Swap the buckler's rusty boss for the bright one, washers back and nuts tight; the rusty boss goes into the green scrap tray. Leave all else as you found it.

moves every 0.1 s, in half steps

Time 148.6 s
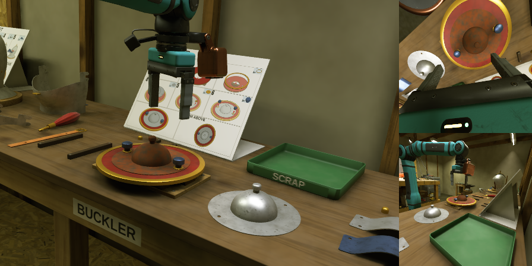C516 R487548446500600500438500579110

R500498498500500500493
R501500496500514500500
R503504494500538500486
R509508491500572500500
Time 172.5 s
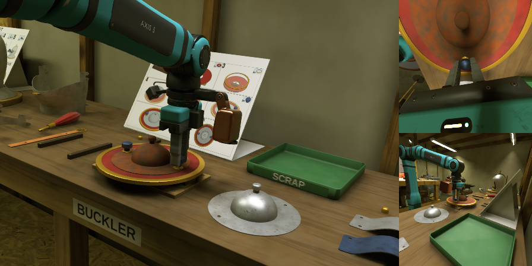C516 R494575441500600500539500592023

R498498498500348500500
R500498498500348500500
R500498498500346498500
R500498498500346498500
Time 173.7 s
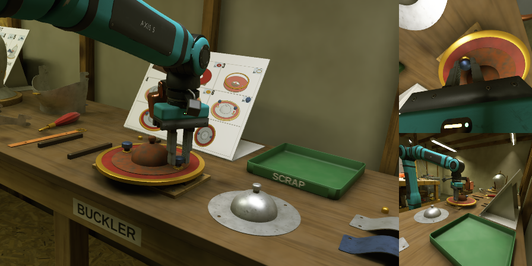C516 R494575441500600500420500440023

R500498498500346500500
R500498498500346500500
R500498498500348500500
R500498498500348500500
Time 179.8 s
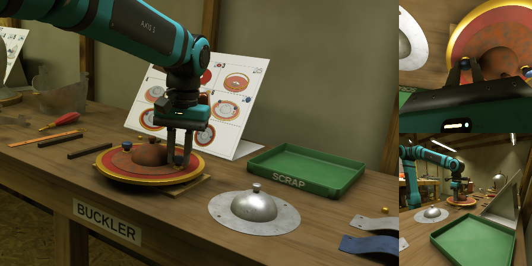C516 R494575441500600500400500509023

R500498498500348500500
R500498498500348500500
R500498498500348500500
R500498498500348500500
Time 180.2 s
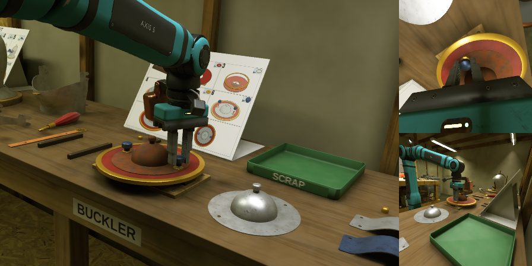C516 R494575441500600500420500440023

R499498496500346500500
R500498498500346500500
R500498498500348500500
R500498498500348500500
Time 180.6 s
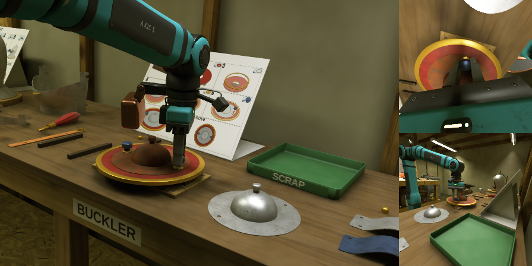C516 R494575441500600500501500400023

R500498498500356500500
R498492498500394500500
R498486498500438500500
hold
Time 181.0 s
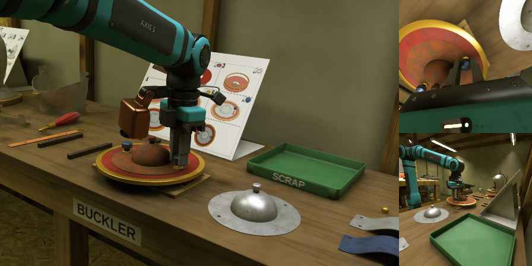C516 R494574441500600500561500421023

R500488498
hold
hold
hold
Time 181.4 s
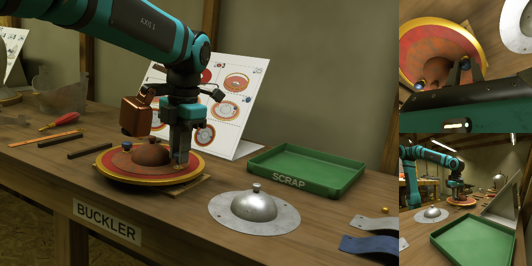C516 R494573441500600500564500423023

hold
R500482498
R499470494500506500500
R501462482500528500500
R503468465500556500500
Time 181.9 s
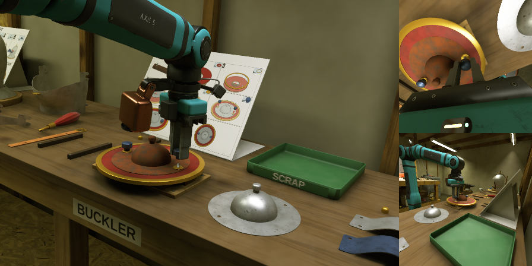C516 R494570440500600500561500421023

R506480445500586500500
R506494430500610500500
R507506422500622500500
R509514418500628498500
